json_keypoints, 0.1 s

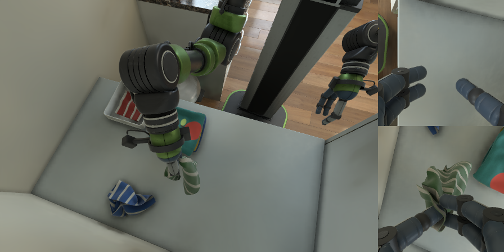R 639 -207 357, 12 8 -99, -81 -57 -14, 0, tips 0 -5 142, 12 7 145, -12 6 144. L 283 148 216, 42 6 -91, 90 14 42, 34, tips 0 26 145, 12 -25 147, -12 -25 147. Base. Camera 709 -109 831, -32 -20 -93, -43 90 -5
{"right": {"points": [625.2, -216.4, 475.7, 647.2, -201.1, 358.3, 631.0, -212.4, 355.5], "thumb": [0.0, -5.1, 141.6], "index": [11.5, 6.8, 144.8], "middle": [-11.5, 6.1, 143.9]}, "left": {"points": [233.3, 140.7, 324.5, 307.3, 151.9, 227.0, 259.3, 144.5, 204.4], "thumb": [0.0, 26.0, 145.4], "index": [11.5, -24.6, 146.8], "middle": [-11.5, -24.7, 147.1]}, "base": [0.0, 0.0, 0.000]}

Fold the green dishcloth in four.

{"right": {"points": [623.3, -215.0, 476.0, 645.4, -199.7, 358.7, 629.1, -211.0, 355.8], "thumb": [0.0, 14.9, 129.6], "index": [11.5, -11.1, 135.6], "middle": [-11.5, -9.9, 135.5]}, "left": {"points": [241.1, 135.5, 325.1, 315.7, 146.1, 227.5, 264.0, 137.9, 203.9], "thumb": [0.0, 27.5, 145.4], "index": [11.5, -26.1, 146.8], "middle": [-11.5, -26.2, 147.1]}, "base": [0.2, 0.0, 0.000]}
